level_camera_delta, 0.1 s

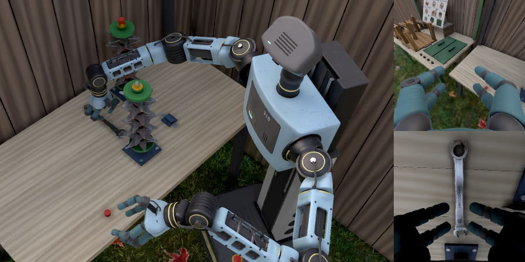R -298 1384 1136, 0 100 0, 65 0 76, 28, tips 19 -22 109, 19 22 109, -19 22 109, -19 -22 109. L -128 1031 500, -86 50 9, 11 0 99, 53, tips 19 35 131, 19 -34 131, -19 -35 131, -19 35 131. Base. Camera 1429, 4 79 61, 100 -5 0

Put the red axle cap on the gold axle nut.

R502468498500489500501t500500500i500501500m500500500r500500500 L494525516500504500491t500496500i500504500m500504500r500495500 B500500500
